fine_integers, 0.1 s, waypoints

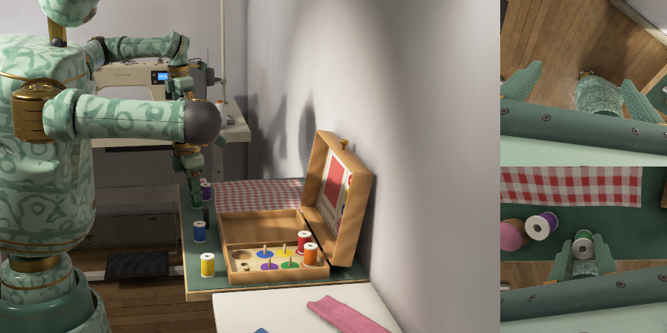R 411 -14 35, 14 2 -99, 18 -98 1, 27. L 407 391 145, 9 3 -99, 29 -96 -1, 110. Base. Camera 327 -1482 619, 14 93 -33, 99 -15 0
41103,-1435,3471,-31134,-2909,-2159,2708,40658,39142,14497,-30842,-4576,-1537,11000,0,0,0

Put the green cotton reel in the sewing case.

41103,-1435,6471,-31129,-2911,-2174,2156,40650,39079,14532,-30887,-4669,-1456,11000,29,21,1
